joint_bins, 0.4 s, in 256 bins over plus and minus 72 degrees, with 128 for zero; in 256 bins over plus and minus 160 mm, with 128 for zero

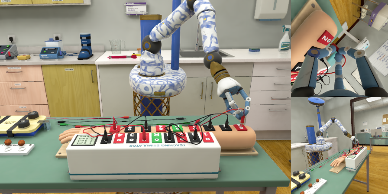R joints -60 45 -32 110 -16 -19 40, 595 322 951, 70 30 -65, 60 26 76, 7, tips 0 -19 147, 7 2 143, -7 1 142. Torso joints 582. Base. Camera 1356 -24 1297, -94 -1 -34, -1 100 -2

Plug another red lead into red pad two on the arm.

128 129 128 128 129 127 128 0 128 128 128 128 128 128 128 128 128 128 128 128 128
